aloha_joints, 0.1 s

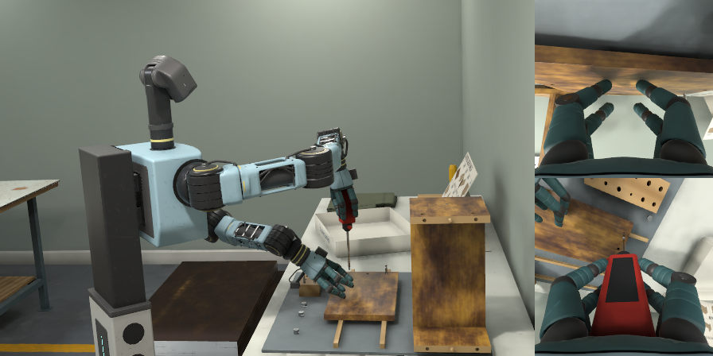R joints 93 16 -88 70 82 -91 -16, 576 -64 226, 17 -6 -98, 34 94 0, 35, tips 19 -27 129, 19 24 129, -19 25 130, -19 -25 130. L joints 40 -6 -80 82 -3 -61 -33, 461 -209 66, 66 -42 -62, 54 84 0, 31, tips 19 23 131, 19 -23 131, -19 -22 131, -19 22 131. Torso joints 718. Base. Camera -614 -1853 770, 45 87 -20, 88 -47 -6
[0.699, -0.099, -1.395, 1.423, -0.052, -1.069, -0.568, 0.27, 0.019, 0.023, 0.131, 0.019, -0.023, 0.131, -0.019, -0.022, 0.131, -0.019, 0.022, 0.131, 1.629, 0.273, -1.538, 1.229, 1.435, -1.588, -0.272, 0.31, 0.019, -0.027, 0.129, 0.019, 0.024, 0.129, -0.019, 0.025, 0.130, -0.019, -0.025, 0.130, 0.718, 0.000, 0.000, 0.000]

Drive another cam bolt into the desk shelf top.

[0.694, -0.102, -1.399, 1.396, -0.055, -1.052, -0.562, 0.24, 0.020, 0.023, 0.131, 0.019, -0.020, 0.131, -0.019, -0.022, 0.131, -0.019, 0.022, 0.131, 1.614, 0.281, -1.541, 1.239, 1.426, -1.573, -0.262, 0.18, 0.019, 0.004, 0.115, 0.019, -0.020, 0.101, -0.019, -0.020, 0.102, -0.018, 0.020, 0.102, 0.717, 0.000, 0.000, 0.000]
